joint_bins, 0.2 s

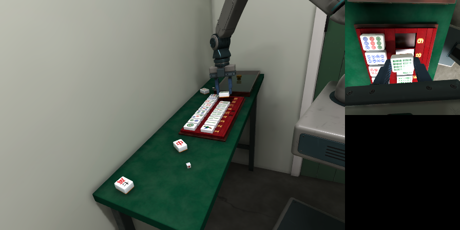R joints 4 45 -9 101 14 42 46, 548 -82 65, -11 8 -99, -92 -38 7, 45. Torso joints 540. Camera 52 693 421, 68 -59 -44, -70 -70 -14

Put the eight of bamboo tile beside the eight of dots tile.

128 129 127 131 132 127 135 86 128
